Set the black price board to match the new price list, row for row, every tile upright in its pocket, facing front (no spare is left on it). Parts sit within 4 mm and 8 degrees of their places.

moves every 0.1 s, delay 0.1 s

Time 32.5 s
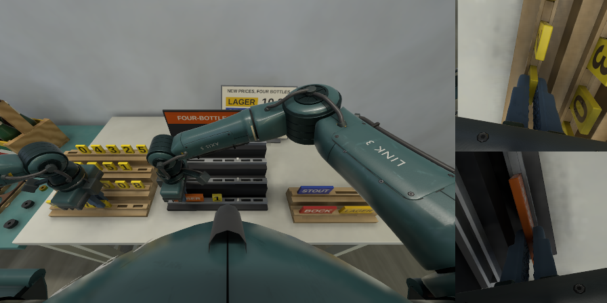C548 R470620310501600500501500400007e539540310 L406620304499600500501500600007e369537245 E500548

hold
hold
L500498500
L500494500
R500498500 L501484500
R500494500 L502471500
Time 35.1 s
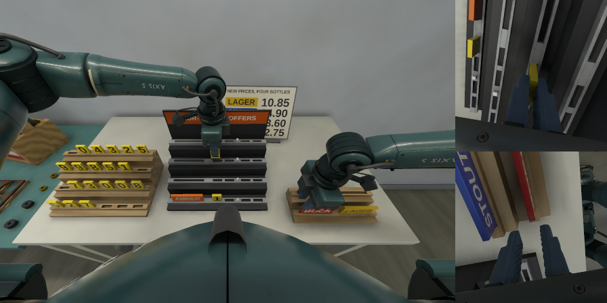C548 R561610299498600500501500400022e627528274 L494595335499600500500500600007e426524309 E500548

R513509499
hold
hold
hold
R501509501 L499501500
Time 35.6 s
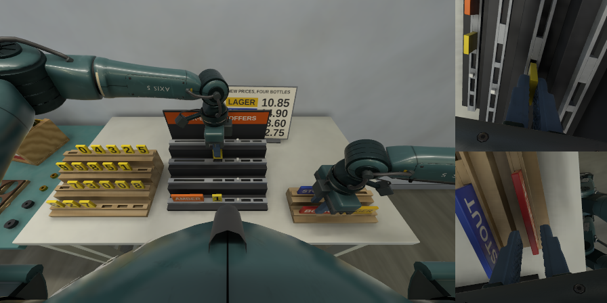C548 R569614298499600499501499400022e632532267 L495596336500600500500500600007e426524309 E500548

R502517501499500500500e499512503 L498502500
R501517501 L499506500
R500512500500500500478 L500510500
R500506500 L500510500
R500503500 L500508500
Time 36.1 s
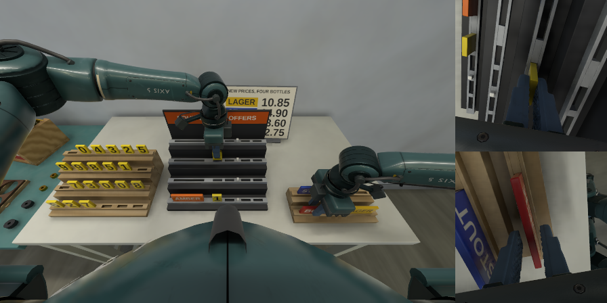C548 R569620298499600499501499400019e631535268 L494598336500600500500500600007e426526309 E500548

R500501500
hold
hold
L500501500500500500510
L500501500500500500509
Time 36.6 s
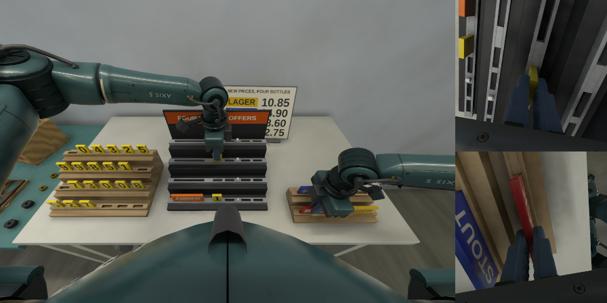C548 R569620298499600499501499400007e631535268 L494600336499600500500500600007e427527310 E500548

hold
hold
R500499500
R500495500
R500486500 L500497501
R500475500 L500493500
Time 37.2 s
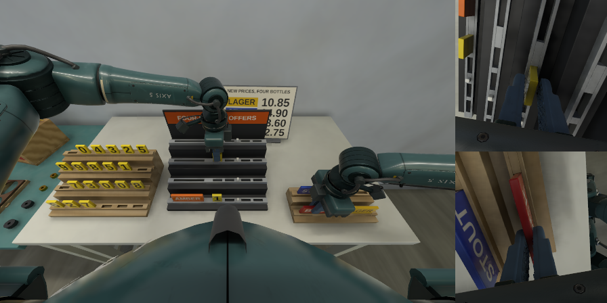C548 R569619298499600499501499400007e631535268 L494601336499600500500500600016e426527310 E500548

R490471502 L497486499
R471474506 L493477498
R455482511 L480477495e480484491
R448490513 L462488490
R446495512e458493552 L450499487
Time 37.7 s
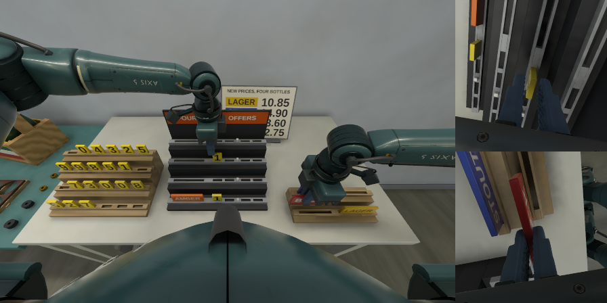C548 R559607301499600499501499400007e626531276 L490592335499600500500500600016e422522308 E500548

R445497511e453495548 L446505486
R445497512e452496542 L446508485
R446497512e451499536 L447509485
R446497512e450500531 L447509485
R446497512e449501526 L447509486
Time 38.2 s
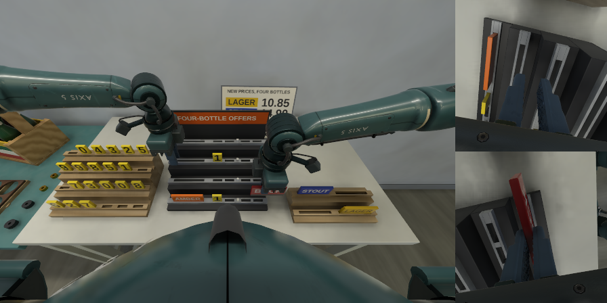C548 R528606308500600499501499400007e602529301 L461595326500600500500500600016e398523294 E500548

R447498513e449503521 L447510485500500501506
R448497512e452501516 L448508486
R447497512 L447508485
R447496512 L446508485
R447497512 L447509485
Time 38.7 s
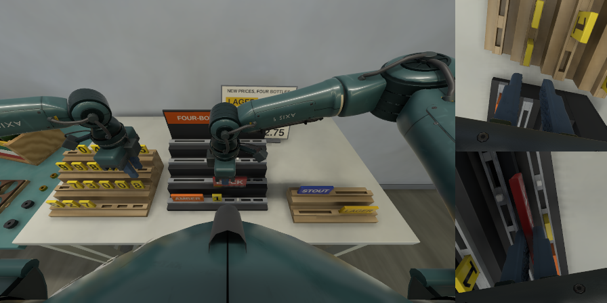C548 R500604315500600499501499400007e575529311 L433599318500600500500500600022e379528273 E500548

R447498513 L447509485
R449499512 L447509486
R452501512 L447509486
R462505509500500500500 L448508486
R478509506 L448508486
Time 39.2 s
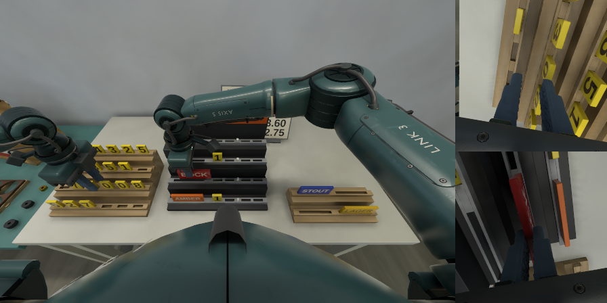C548 R473604322501600500501500400007e548533312 L405604310500600500500500600022e370535248 E500548

R491509503 L450511487
L453516487
L465518490500500500500
L481517494
L492513498
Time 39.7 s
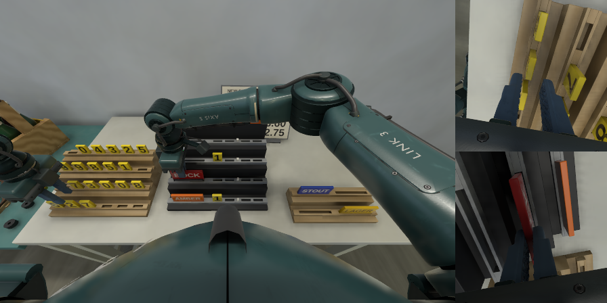C548 R469606323500600500501500400007e541536310 L382612304500600500500500600022e369538233 E500548

hold
R500500500
hold
hold
R500501500 L500508500
R500502500 L500516500
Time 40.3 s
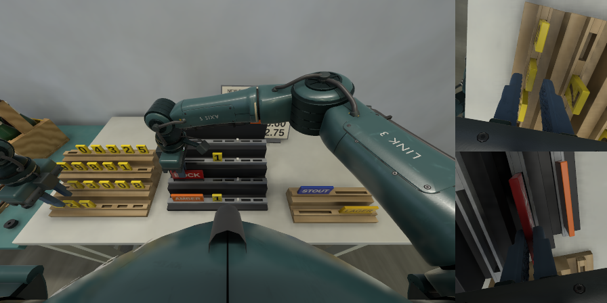C548 R469606323500600500501500400007e541536310 L381614304500600500500500600022e369538233 E500548

R500506500 L500517500
R500510500 L500512500500500500478
R500510500 L500506500
R500507500 L500503500
R500503500
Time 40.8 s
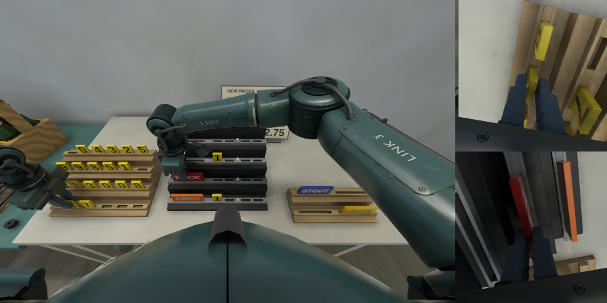C548 R469610323501600500501500400007e541537310 L381620304500600500501500600012e369538235 E500548

hold
R500501500
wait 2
R500501500500500500510 L500497500
R500501500500500500509 L500491500
L500480500
L502470500
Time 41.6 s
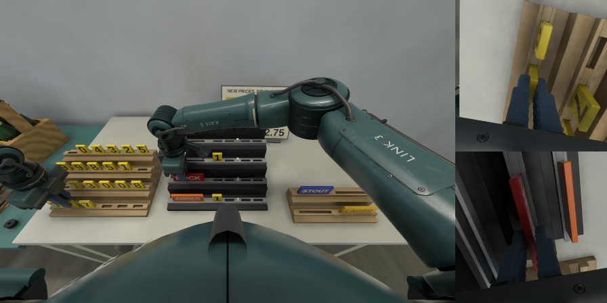C548 R469611323500600500501500400016e541538310 L381619304500600499501501600007e369538234 E500548

R500496500 L512463500e501503493
R501490500 L525462501e501502499
R505480499 L540473502
R513473498 L550487502
R531479497 L554496502
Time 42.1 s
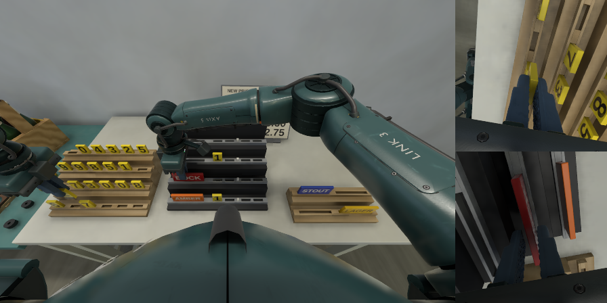C548 R470606323500600500501500400016e542535311 L391602304500600500500500600007e369538233 E500548

R547488496 L555498503500500500500
R557496495 L556498503e505489538
R558500494 L556498503e507486541
R557503494 L555499502e512485547
R557503494500500500506 L554499502
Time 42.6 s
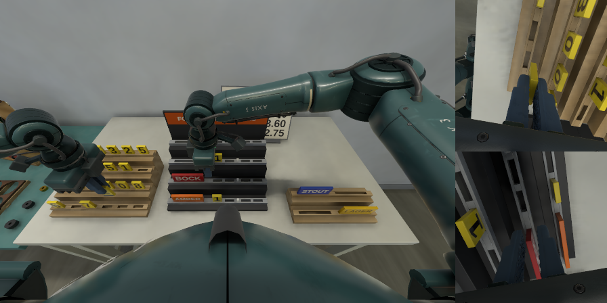C548 R493601320500600500501500400016e566530312 L420601306499600500501500600007e370534251 E500548

R558502495 L555498502
R557502495 L555498502
R557502494e552496478 L555499502e532489552
R557502494e550496473 L555499503e536489550
R557502494e549499469 L554498503e540491546
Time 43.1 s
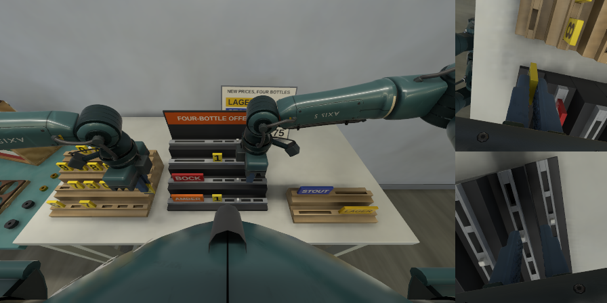C548 R524602316499600500501500400022e595528304 L449600307499600500501500600007e382527278 E500548

R558502494e548502464 L555498502
R558502495e545502460 L555498502
R558503495 L556498502
R555505494 L555498502
R549507494 L554500503
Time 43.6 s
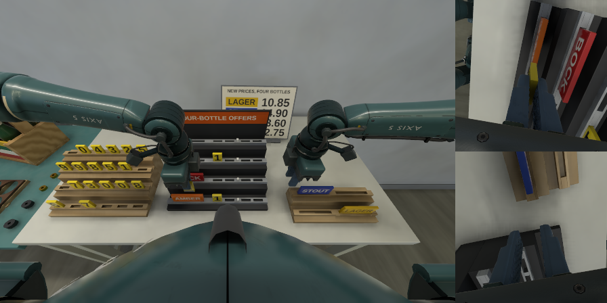C548 R554602313498600499501499400022e621529284 L478599308499600500500500600007e407524301 E500548

R534510496 L553506502
R519511499 L549514502
R507507500 L533528502
R502503500 L517540502e521520506
Re498498502 L505537501
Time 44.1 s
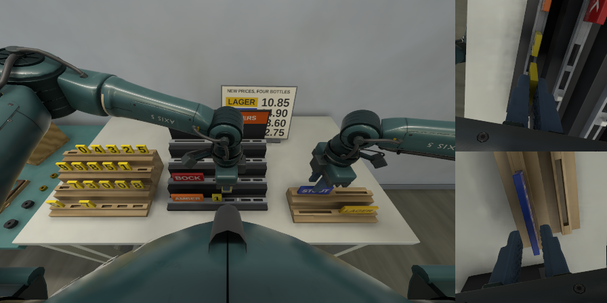C548 R569607311498600499501499400022e629532271 L503605309498600500500500600007e431529311 E500548

L501525500
L499511500
hold
hold
hold
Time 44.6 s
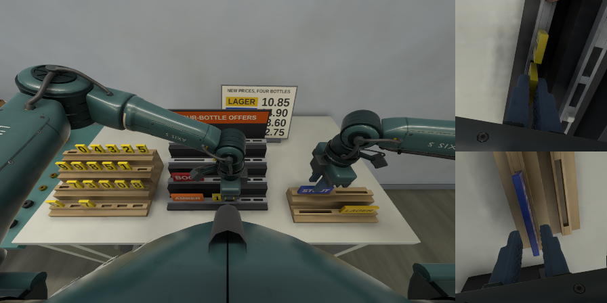C548 R569606311499600499501499400022e629531271 L504616310499600501501500600007e435534312 E500548

hold
R500508500
R500516501 L500501500
R501516500 L500506501
R500511500500500500478 L500510500
R500506500 L500510500
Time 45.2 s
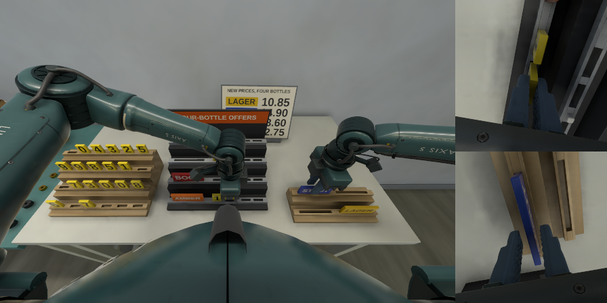C548 R569611311499600499501499400022e629533272 L504617310499600501501499600007e435534312 E500548

R500503500 L500507500
L500504500
R500501500
hold
hold
L501500500500500500510
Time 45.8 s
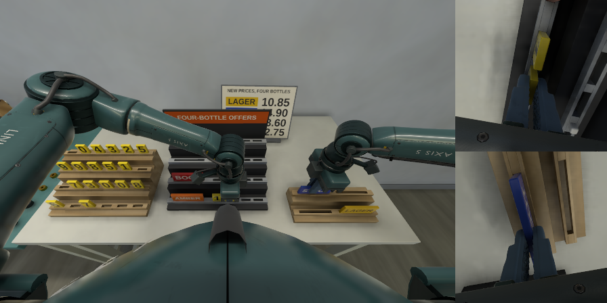C548 R569613311499600499501499400007e629533273 L504620310499600501501499600007e435536312 E500548

L501500500500500500509
L500500500
hold
hold
hold
R500499500 L500498500
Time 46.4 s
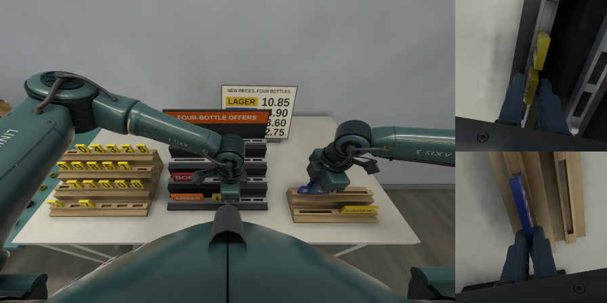C548 R569613311499600499501499400007e629533273 L504620310499600501501499600016e435536312 E500548

R500495500 L500494500
R500486500 L499484501
R500475500 L498473501
R490470502 L491464503
R474471506 L478460506
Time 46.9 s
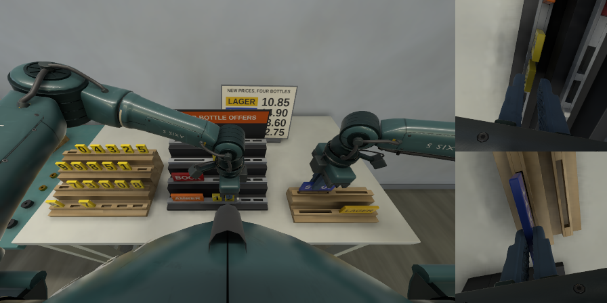C548 R569606311499600499501499400007e629532271 L504612310499600501500499600016e434532312 E500548

R459476510e477484535 L464465511
R451482511e468486542 L454479514
R447487512e462487543 L448488516
R447490512 L446493516
R448489512 L447494516
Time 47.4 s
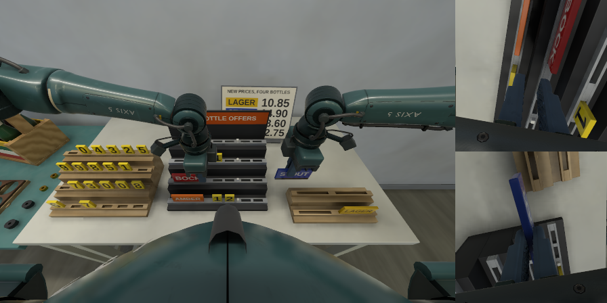C548 R546596317500600499501499400007e616525288 L482599316500600500500500600016e414524305 E500548

R448490511 L446494516
R448490511 L446495516500500500506
R448489512 L447494516
R448489512 L446494516e472499471
R449490512 L446494517
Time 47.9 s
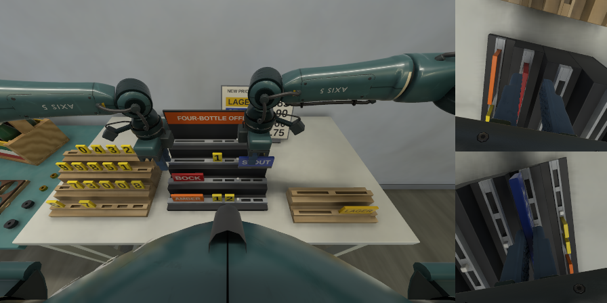C548 R519590324500600499500499400007e593523305 L454596325500600500500500600022e392525289 E500548

R449490512e451495513 L448494517
R449490512e449496510 L447494516
R448489512500499500500e448496506 L446494516
R449490511 L447494516
R449492512 L447494516
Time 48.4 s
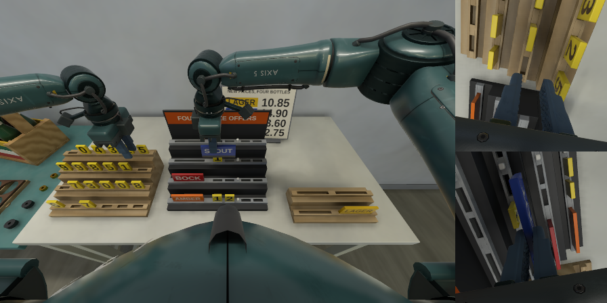C548 R495586330500600499501499400007e566521311 L428593333500600500500500600022e381526275 E500548

R450497512 L447494516
R456509510 L447496516
R468527507 L450499516
R483534505 L460503513
R494529503500501500500 L475507508e501498502
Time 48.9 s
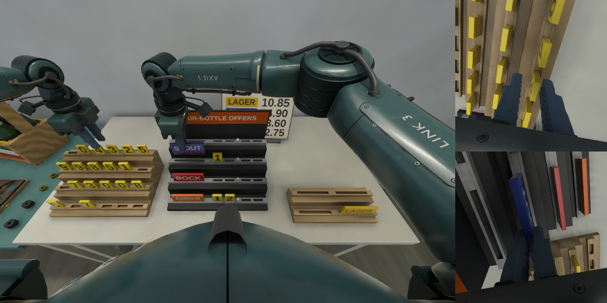C548 R470590335500600499501499400007e541525309 L398591341500600500500500600022e377528270 E500548

R499517501 L489507504500500501500e501497501
L496504502e501500502
hold
hold
hold
